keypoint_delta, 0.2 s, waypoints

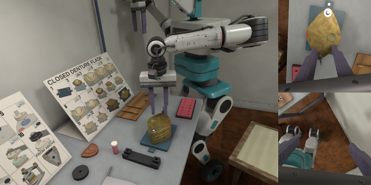R -11 161 1181, 0 100 0, -41 0 91, 128. L 46 396 585, 0 100 0, -99 0 12, 38. Base. Camera 497, -4 46 89, 100 9 0

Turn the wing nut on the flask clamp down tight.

R500500500 L487499497504500495496500507 B500500500
